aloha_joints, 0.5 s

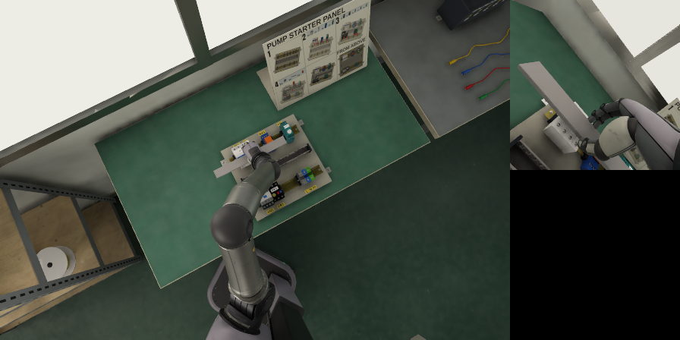R joints 152 25 -68 118 102 -36 -122, 273 -531 129, 1 0 -100, 82 -57 1, 24, tips 13 20 104, 20 57 105, 5 57 105, -8 36 47. Torso joints 805. Base. Camera 155 -335 1204, 7 -15 -99, -89 -46 0
[2.649, 0.441, -1.192, 2.053, 1.778, -0.625, -2.123, 0.30, 0.013, 0.020, 0.104, 0.020, 0.057, 0.105, 0.005, 0.057, 0.105, -0.008, 0.036, 0.047, 0.805, 0.000, 0.000, 0.000]

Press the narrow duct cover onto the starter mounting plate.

[2.617, 0.689, -1.404, 1.971, 1.779, -0.840, -2.305, 0.12, 0.015, 0.042, 0.098, 0.019, 0.047, 0.102, 0.005, 0.046, 0.101, -0.008, 0.036, 0.047, 0.806, 0.000, 0.000, 0.000]
